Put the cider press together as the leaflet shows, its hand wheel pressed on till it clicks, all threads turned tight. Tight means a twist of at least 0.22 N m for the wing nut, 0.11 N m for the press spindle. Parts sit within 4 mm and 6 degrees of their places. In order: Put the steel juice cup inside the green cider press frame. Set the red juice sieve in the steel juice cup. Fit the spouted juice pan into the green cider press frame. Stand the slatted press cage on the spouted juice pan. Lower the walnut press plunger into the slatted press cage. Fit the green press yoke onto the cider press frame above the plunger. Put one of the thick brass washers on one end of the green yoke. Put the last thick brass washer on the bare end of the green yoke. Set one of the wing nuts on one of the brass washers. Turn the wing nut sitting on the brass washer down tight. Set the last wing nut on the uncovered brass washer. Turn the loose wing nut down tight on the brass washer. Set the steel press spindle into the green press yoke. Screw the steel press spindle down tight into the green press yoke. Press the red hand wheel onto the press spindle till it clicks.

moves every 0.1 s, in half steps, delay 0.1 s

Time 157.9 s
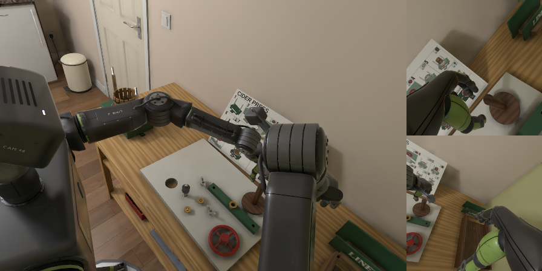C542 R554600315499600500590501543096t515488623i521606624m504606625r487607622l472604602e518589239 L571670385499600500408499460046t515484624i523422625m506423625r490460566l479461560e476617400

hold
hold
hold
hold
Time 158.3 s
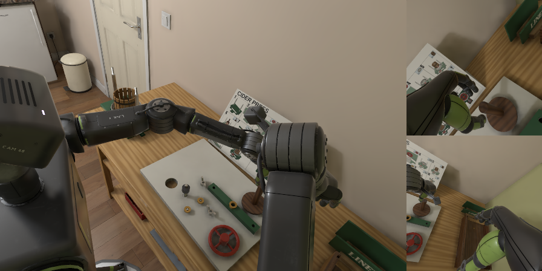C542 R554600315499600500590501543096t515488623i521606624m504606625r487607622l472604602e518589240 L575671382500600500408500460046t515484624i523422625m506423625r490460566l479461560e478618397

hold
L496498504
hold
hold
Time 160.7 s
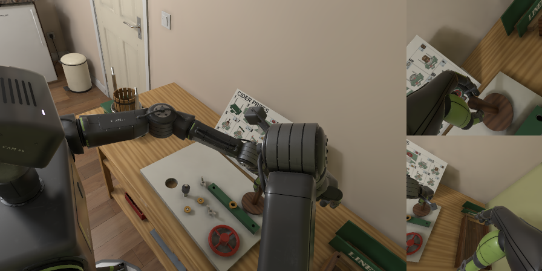C542 R554600315499600500590501543096t515488623i521606624m504606625r487607622l472604602e518589239 L574681382500600500408500460028t515475624i523431625m506432625r490460566l479461560e478624397

Lt500496500i500503501m500504501
Lt500501500i500503501m500504501
L497498500t500501500i500505500m500499500
Li500507499
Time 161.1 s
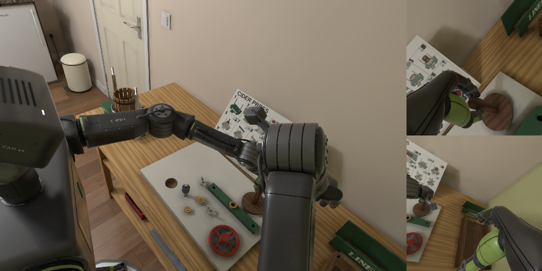C542 R554600315499600500590501543096t515488623i521606624m504606625r487607622l472604602e518589239 L574681382500600500408500460022t515473625i523436626m506436626r490460566l479461560e478624397

Li500505500
Lt501488497i499504498m500507498r500500499l500500499
Lt502480494i499507497m499511497r500500497l500500497
Lt502477492i499509496m499511496
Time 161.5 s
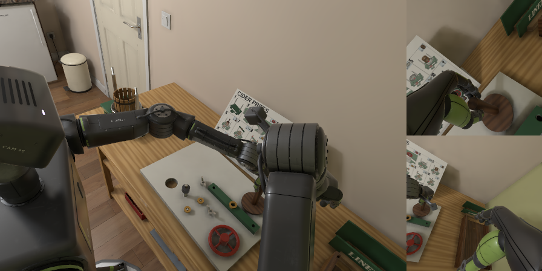C542 R554600315499600500590501543096t515488623i521606624m504606625r487607622l472604602e518589239 L574681381500600500408500460020t515472624i524438625m506437625r490460565l479461559e478624397

Lt502480494r500500497l501500497
Lr500500497
Li498509497r500500497l501499498
Lr500500497l500499498
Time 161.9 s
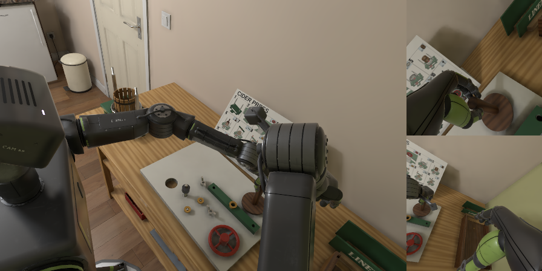C542 R554600315499600500590501543096t515488623i521606624m504606625r487607622l472604602e518589239 L574681382500600500408500460018t515471624i524439625m505437625r490460561l479461555e478624397

hold
Lr500499497l500500498
hold
L496496501l500499498
hold
L496498501r500499499
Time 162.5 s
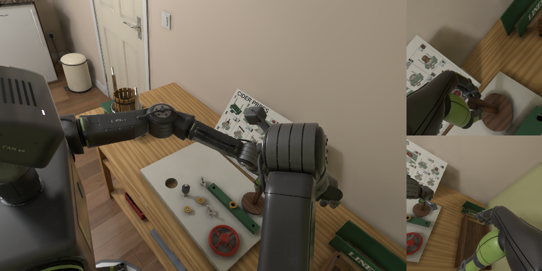C542 R554600315499600500590501543096t515488623i521606624m504606625r487607622l472604602e518589239 L574681382500600500408500460018t515471624i524439625m505437625r490459557l479459552e478624397

hold
hold
L490466506r499499499l500499499
L479436516e487462525
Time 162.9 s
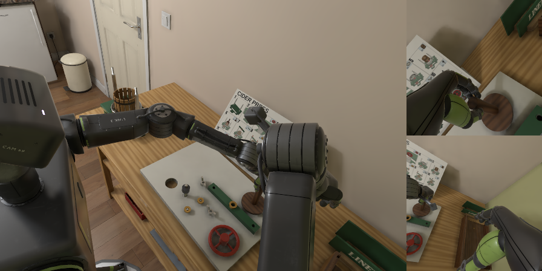C542 R554600315499600500590501543096t515488623i521606624m504606625r487607622l472604602e518589239 L574681382500600500408500460018t515471624i524439625m505437625r490459557l478459551e478624397

L456420541t502479493i498510497m500511496r499498499e465446557
L434426564500498500500
L417434581t502477492i497511496m500512495r500499500
L413446585t503474490i497512495m500513494
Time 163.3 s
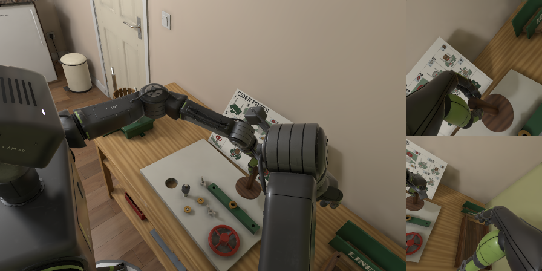C542 R554600315499600500590501543096t515488623i521606624m504606625r487607622l472604602e518589239 L564665392501600501409501460018t515471624i524439625m505437625r490457556l478458551e471614409

L410458588499500501500t503473490i497513495m500514494e417480581
L410464588e411482574
L407468588e407490567
L407470588e403498559
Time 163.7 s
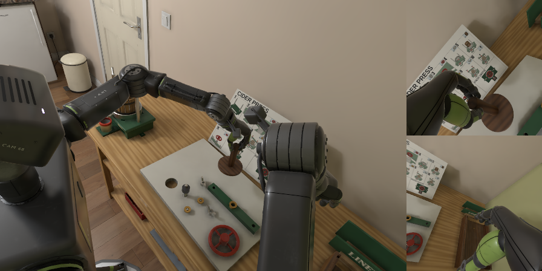C542 R554600315499600500590501543096t515488623i521606624m504606625r487607622l472604602e518589239 L545657411501600500409501459017t515471624i523439625m506438625r490457556l478458551e452609428

L408472589e401500551
L408470589e403500541
L408474589e404506534
L408474587e406512527
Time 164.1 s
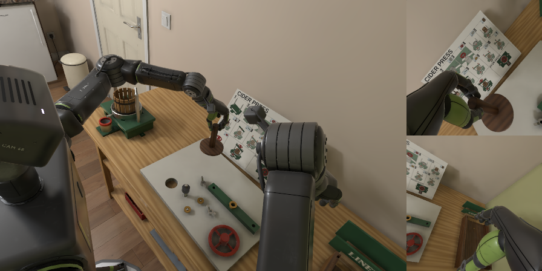C542 R554600315499600500590501543096t515488623i521606624m504606625r487607622l472604602e518589239 L526651430500600500409501459017t515471624i523439625m506438625r490457556l478458551e431608439

L407474588e408512520
L407476588e410514513
L408478587e417514506
L408478587
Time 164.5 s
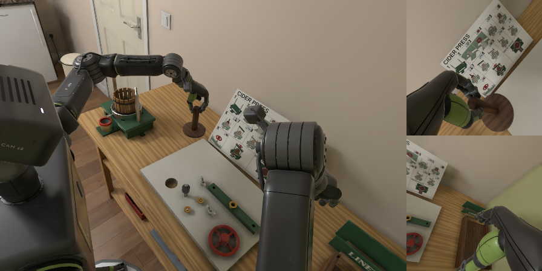C542 R554600315499600500590501543096t515488623i521606624m504606625r487607622l472604602e518589239 L506647450500600500409500459017t515471624i523439625m506438625r490457556l478458551e410611444

L408478587
L409480584500498500500
L407482582
L406480584
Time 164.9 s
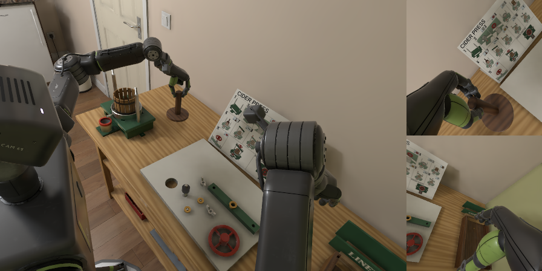C542 R554600315499600499590501543096t515488623i521606624m504606625r487607622l472604602e518589239 L487643469500600500409500459017t515471624i523439625m506438625r490457556l478458551e394615444

L404478582
L405480579
L402480576
L398480572500498500500t502473490m500514493
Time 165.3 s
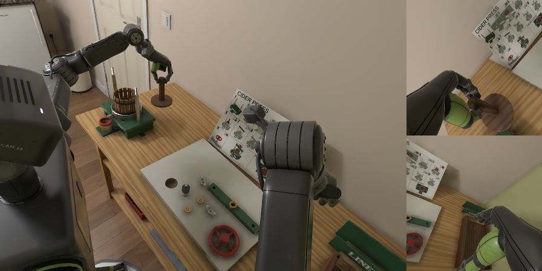C542 R554600315499600499590501543096t515488623i521606624m504606625r487607622l472604602e518589239 L466639487500600500409500458017t515471624i523439625m506438625r490457556l478458551e384618442

L390482560
L383486545
L377492524
L379496503
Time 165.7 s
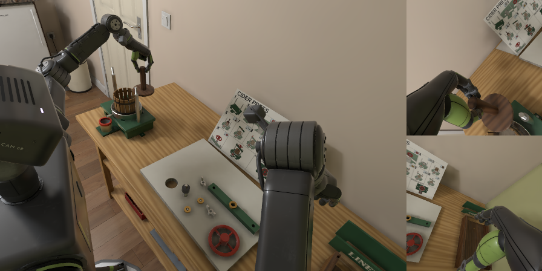C542 R554600315499600499590501543096t515488623i521606624m504606625r487607622l472604602e518589239 L442636500500600500409500458017t515471624i523439625m506438625r490457556l478458551e377621440

L400498490501498501500
Re501500501 L429500486e466526482
L462504491
L490506495
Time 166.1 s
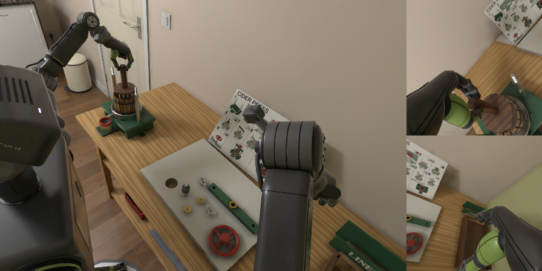C542 R553600315499600499590501543096t515488623i521606624m504606625r487607622l472604602e519589239 L422637499500600500410501457017t515471624i523439625m506438625r490457556l478458551e367626435

L500508497
L500506497
L500502497
hold
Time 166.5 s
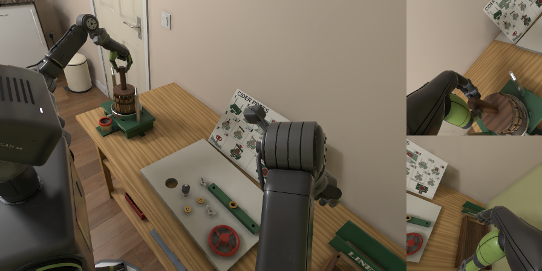C542 R554600315499600499590501543096t515488623i521606624m504606625r487607622l472604602e519589239 L422639499500600500410500457017t515471624i523439625m506438625r490457556l478458551e366627435

hold
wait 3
L500496494
L502496493
Lt501473490i498512496
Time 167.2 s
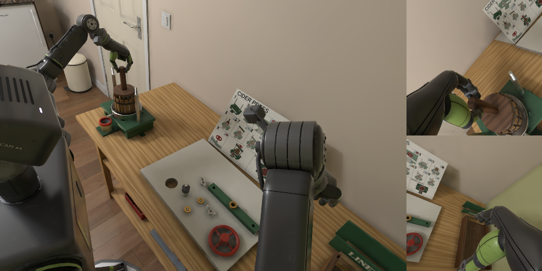C542 R554600315499600499590501543096t515488623i521606624m504606625r487607622l472604602e519589239 L422639498500600500410500457017t515471624i523439625m506438625r490457556l478458551e366627435

hold
hold
L500498497
L500502497
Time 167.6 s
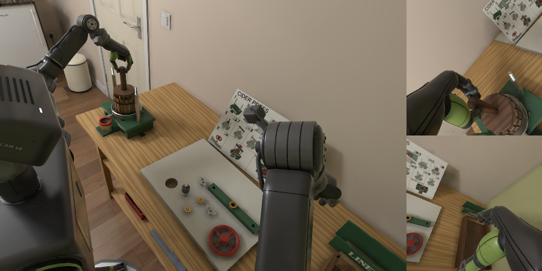C542 R554600315499600499590501543096t515488623i521606624m504606625r487607622l472604602e519589239 L423639498500600500410500457017t514471624i523439625m506437625r490457556l478458551e366627434

L500506497
L502508496
L502508496
L500508497
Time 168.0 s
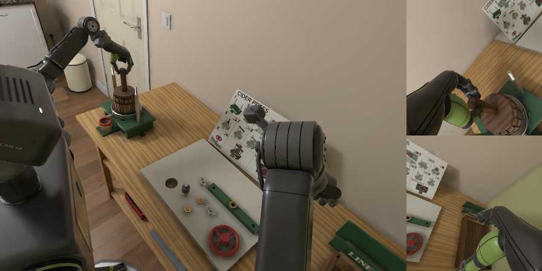C542 R554600315499600499590501543096t515488623i521606624m504606625r487607622l472604602e519589239 L423641498500600500410500457017t514471624i523439625m506437625r490457556l478458551e365628434

L500508497
L500506497t503473490m500515492
L500506497
L497508497
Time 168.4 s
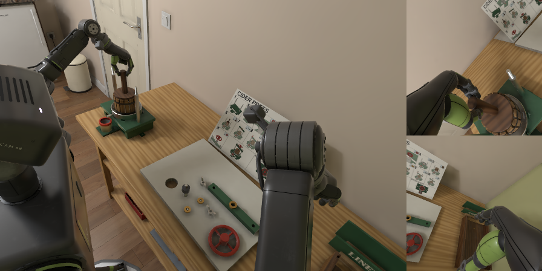C542 R554600315499600499590501543096t515488623i521606624m504606625r487607622l472604602e519589239 L423643498500600500410500457018t514471624i523439625m507437625r490457556l478458551e364628434

L497508497
L500506497501500499500
L500500497
hold
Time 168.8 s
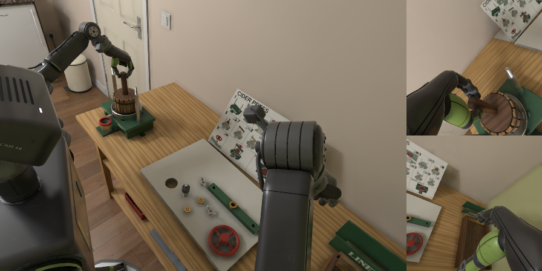C542 R554600315499600499590501543096t515488623i521606624m504606625r487607622l472604602e519589239 L423646498500600501410500457018t514471624i523439625m507437624r490457556l478458551e363629433

hold
L500498497
L500508497
L499522499
L499534499
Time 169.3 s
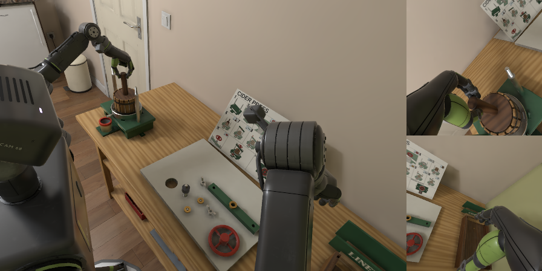C542 R554600315499600499590501543096t515488623i521606624m504606625r487607622l472604602e519589239 L423646498500600501410500457018t514471624i523439625m507437624r490457556l478458551e363629433

L500540497
L500542497t504473490
L499542499
L497540497
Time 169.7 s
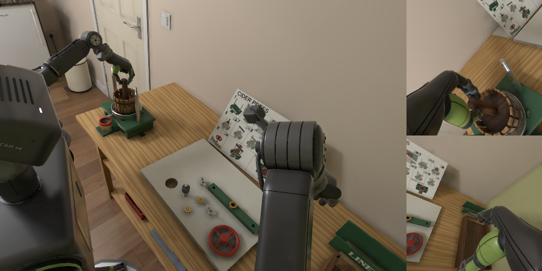C542 R554600315499600499590501543096t515488623i521606624m504606625r487607622l472604602e519589239 L423654498500600501410500457018t514471624i523439625m507437624r490457556l478458551e360631431

L500536497
L500530497
L500524497
L500516497
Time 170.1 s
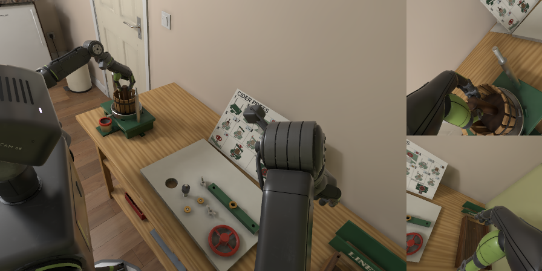C542 R554600315499600499590501543096t515488623i521606624m504606625r487607622l472604602e519589239 L423664498500600501410500457018t514471624i523439625m507437624r490457556l478458551e359632430

L499510499
L499504499
L499502499
hold
